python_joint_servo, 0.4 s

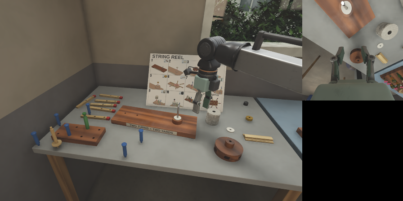R joints 45 95 127 221 0 -95 0, 622 -567 151, 0 -1 -100, -71 -71 0, 50. Torso joints 558. Base. Camera 738 11 494, 13 -86 -49, -99 -15 0
arm.servo_j([0.780, 1.659, 0.127, 0.221, -0.004, -1.655, 0.003])
arm.gripper.move(0.050)
torso.move(0.558)
base.move(0.000, 0.000, 0.000)

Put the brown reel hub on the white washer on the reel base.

arm.servo_j([0.807, 1.612, 0.066, 0.157, -0.004, -1.608, 0.006])
